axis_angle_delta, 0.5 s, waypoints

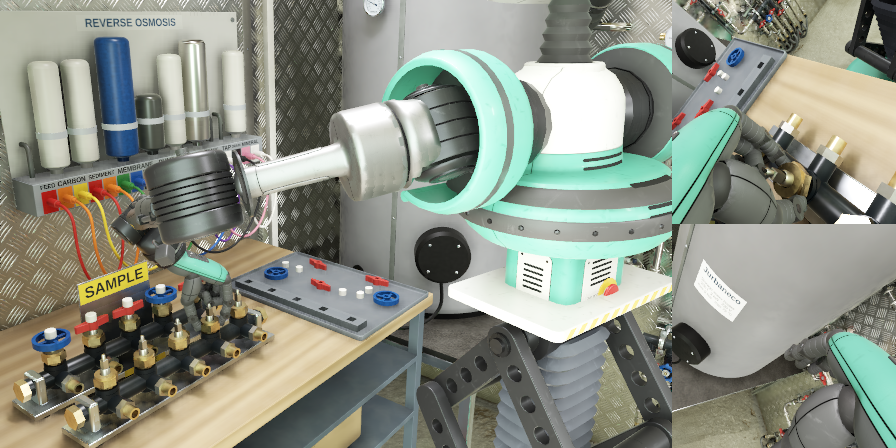R 265 -355 486, -1 0 -100, 88 -48 -1, 96, tips 15 -12 123, 21 106 124, 4 106 125, -13 107 122, -28 104 102. L 411 355 83, 0 0 -100, 14 99 0, 14, tips 15 -25 124, 15 -65 125, 6 -44 72, -10 -40 64, -21 -39 57. Base. Camera -505 753 597, 77 -56 -32, -58 -81 1

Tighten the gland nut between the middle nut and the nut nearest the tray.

right position: 0.0 0.0 0.1; rotation: 0.37 -0.93 -0.03 0.3
left position: 0.0 0.0 0.0; rotation: -0.64 -0.73 -0.24 0.1; gripper: 0.0; thumb: 0.3 -3.0 -1.1; index: 0.6 3.0 -1.2; middle: 0.0 0.0 -0.6; ring: 0.0 0.0 -0.5; little: 0.1 -0.1 -0.4
base: 0.0 0.1 0.0
